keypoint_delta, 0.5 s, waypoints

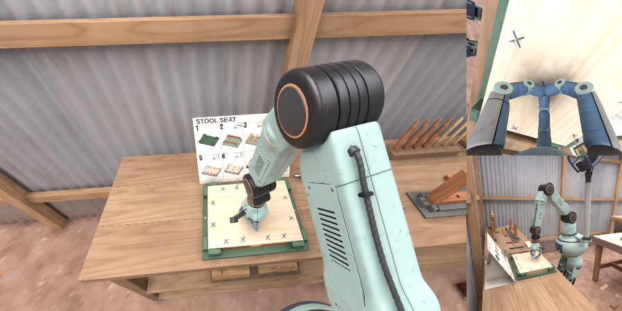R 74 735 332, 0 100 0, -8 0 100, 0, tips 0 -6 131, 6 3 131, -6 3 131. Base. Head -5 48. Camera 1564, 0 74 67, 100 0 0

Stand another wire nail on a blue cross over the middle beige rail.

R500511499502500482499501515t500516486i478487476m523487475 B500500500
